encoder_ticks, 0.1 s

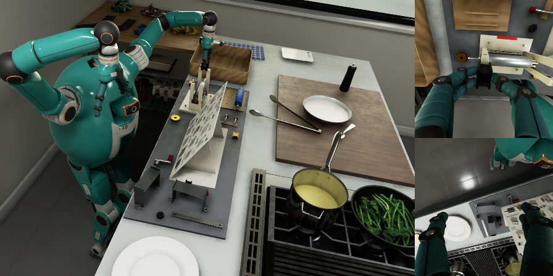R joints 4 143 42 93 -31 108 128, 277 -265 405, 0 0 -100, 0 100 0, 126, tips 0 -75 146, 12 74 147, -12 74 147. L joints 118 123 -91 109 -72 107 -64, 265 520 219, 0 0 -100, 25 -97 0, 20, tips 0 19 145, 12 -17 146, -12 -18 146. Torso joints 485. Base. Camera 929 -1062 1078, -28 73 -62, 90 43 10
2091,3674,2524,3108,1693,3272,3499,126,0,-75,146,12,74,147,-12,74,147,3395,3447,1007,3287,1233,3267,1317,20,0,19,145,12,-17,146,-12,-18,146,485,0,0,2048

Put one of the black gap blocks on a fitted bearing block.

2091,3674,2524,3108,1693,3272,3499,126,0,-75,146,12,74,147,-12,74,147,3376,3458,989,3307,1225,3230,1313,5,0,3,138,12,-4,141,-12,-7,141,485,0,0,2048
